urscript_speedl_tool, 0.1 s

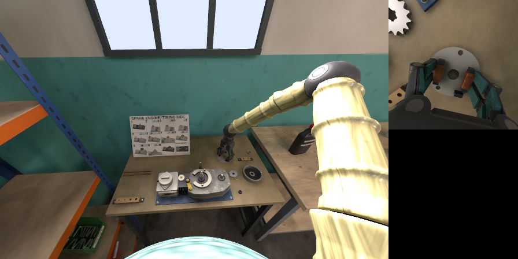R 225 733 636, 0 100 0, -67 0 74, 80. Camera 1574, 0 61 79, 100 0 0

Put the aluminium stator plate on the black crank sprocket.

speedl(in_tool([0.020, 0.004, -0.192, 0.01, 0.01, -0.39]), a=5)
rq_move(96)
